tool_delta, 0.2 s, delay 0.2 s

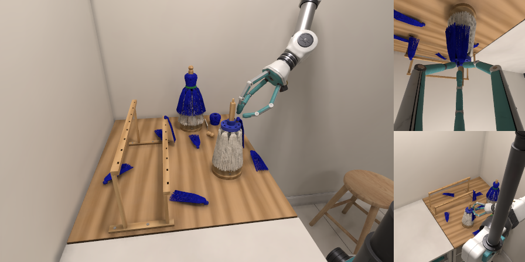R 147 298 658, -67 64 -37, 17 -35 -92, 17, tips 0 -16 199, 13 8 199, -11 6 197. Base. Camera 518, 0 49 87, 100 -1 0

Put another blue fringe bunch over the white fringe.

R432413532514496515504t500499501i502500501m496502502 B500500500
